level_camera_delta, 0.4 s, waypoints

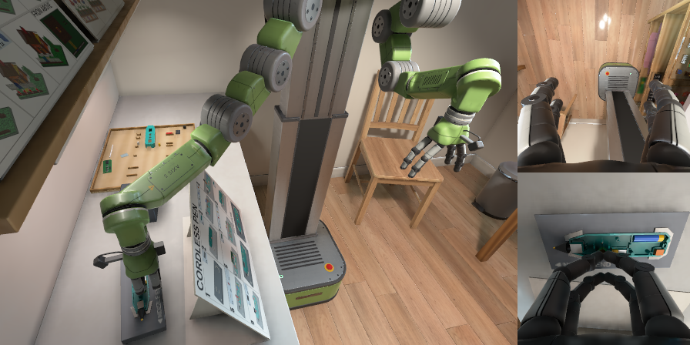R -234 678 386, 1 100 0, -35 0 93, 0, tips 19 -7 146, 18 7 146, -18 6 146, -18 -5 146. L 513 481 648, 0 100 0, -97 0 -23, 126, tips 18 74 147, 18 -74 147, -18 -74 147, -18 74 147. Base. Camera 734, 3 63 78, 100 -5 0

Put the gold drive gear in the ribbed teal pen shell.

R500503501500500500500t500509496i500487494m500488494r500512494 L500500500 B500500500
